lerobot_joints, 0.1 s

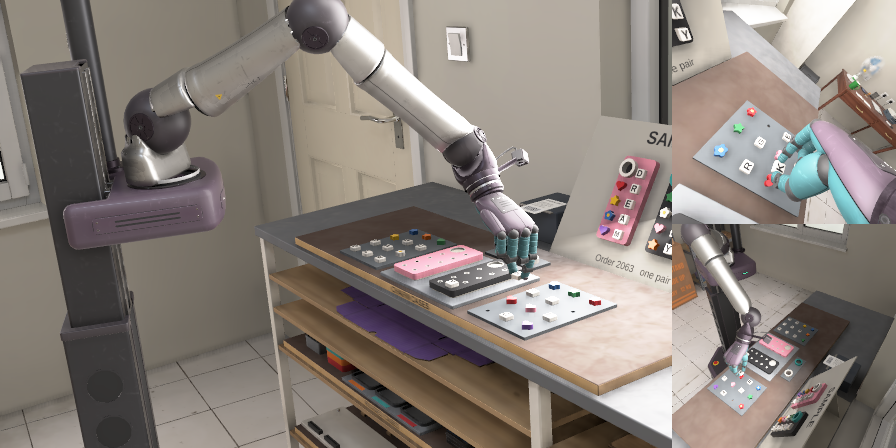R joints 29 65 30 80 92 -53 -63, 636 -195 83, 1 0 -100, 34 -94 0, 6, tips 15 31 124, 16 59 126, 7 45 62, -10 42 56, -22 41 51. Torso joints 831. Base. Camera 145 -1604 639, 12 95 -29, 98 -16 -10
{"j1.pos": 29.4, "j2.pos": 65.0, "j3.pos": 30.3, "j4.pos": 79.8, "j5.pos": 91.8, "j6.pos": -53.1, "j7.pos": -62.7, "grip.pos": 6, "thumb_x.pos": 15.3, "thumb_y.pos": 31.1, "thumb_z.pos": 124.2, "index_x.pos": 15.9, "index_y.pos": 59.4, "index_z.pos": 125.7, "middle_x.pos": 6.8, "middle_y.pos": 45.2, "middle_z.pos": 62.5, "ring_x.pos": -10.1, "ring_y.pos": 42.3, "ring_z.pos": 56.0, "little_x.pos": -21.8, "little_y.pos": 41.2, "little_z.pos": 51.1, "t1.pos": 831.2, "forward.pos": 0.0, "left.pos": 0.0, "turn_left.pos": 0.0}

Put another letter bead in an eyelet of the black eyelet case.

{"j1.pos": 27.0, "j2.pos": 60.8, "j3.pos": 30.3, "j4.pos": 91.0, "j5.pos": 89.8, "j6.pos": -54.5, "j7.pos": -52.4, "grip.pos": 0, "thumb_x.pos": 16.2, "thumb_y.pos": 39.4, "thumb_z.pos": 122.1, "index_x.pos": 17.4, "index_y.pos": 51.0, "index_z.pos": 123.1, "middle_x.pos": 6.8, "middle_y.pos": 45.3, "middle_z.pos": 62.4, "ring_x.pos": -10.2, "ring_y.pos": 42.5, "ring_z.pos": 55.8, "little_x.pos": -21.4, "little_y.pos": 41.2, "little_z.pos": 51.0, "t1.pos": 831.2, "forward.pos": 0.1, "left.pos": 0.0, "turn_left.pos": 0.0}
